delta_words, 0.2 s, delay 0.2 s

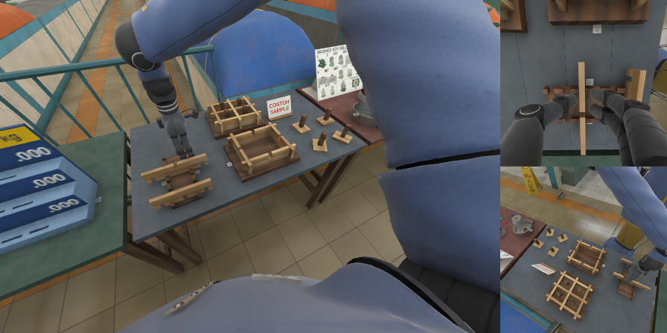R -254 467 475, 1 100 0, 36 0 -93, 21, tips 0 -23 177, 15 21 178, -15 21 178. Base. Camera 597, 0 77 64, 100 0 0

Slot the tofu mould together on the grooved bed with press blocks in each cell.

R left 29 down 24 near 8 ccw 4 tipleft 1 close 1t500500500i500499500m500500500 B500500500
